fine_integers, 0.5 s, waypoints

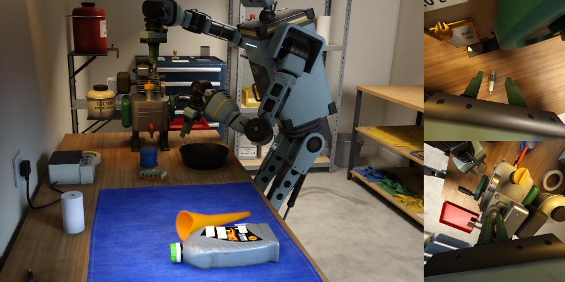R 566 4 1141, 0 -1 -100, 77 64 0, 9. L 442 87 845, 29 -17 -94, -49 -87 0, 49. Base. Camera 685 1890 1353, -19 -94 -29, -98 19 2
56598,413,114095,13329,28387,-51,941,44212,8664,84538,29082,-7683,5042,4856,0,0,0

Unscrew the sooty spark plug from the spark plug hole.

56433,694,114103,-3183,31302,92,0,44190,8699,84550,29077,-7682,5047,4856,-5,21,-2
